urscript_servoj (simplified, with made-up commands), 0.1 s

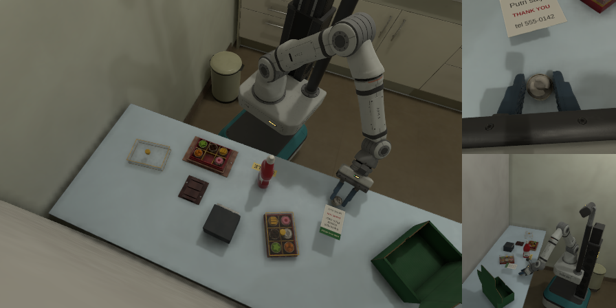R joints -76 34 107 -73 48 -53, 354 520 729, 75 8 -65, 10 -99 0, 34. Torso joints 256. Base. Camera 841 390 1618, -37 -28 -88, -65 76 3
servoj([-1.3252, 0.5920, 1.8652, -1.2818, 0.8375, -0.9248])
rq_move(175)
set_torso([0.256])
set_base([0.000, 0.000, 0.0000])

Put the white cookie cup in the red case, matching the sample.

servoj([-1.3253, 0.5910, 1.8647, -1.2805, 0.8381, -0.9268])
rq_move(182)
set_base([0.000, 0.000, 0.0001])
